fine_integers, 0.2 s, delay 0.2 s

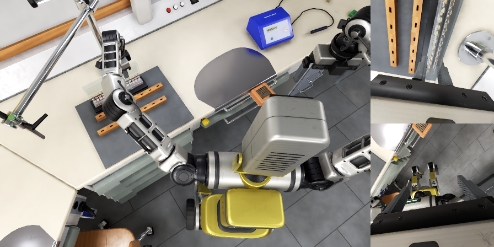R 295 -172 427, 0 0 -100, 0 -100 0, 110. L 493 506 146, 0 0 -100, 83 56 0, 23. Base. Camera -135 212 1033, 40 1 -92, 3 -100 0
29503,-17198,42669,-31411,5,-6,11000,49313,50581,14580,-14763,-27727,18,2271,0,0,0

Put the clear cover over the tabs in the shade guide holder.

29503,-17190,42667,-31413,4,-4,11000,49225,50576,10159,-14736,-27748,-20,0,-2,-3,1
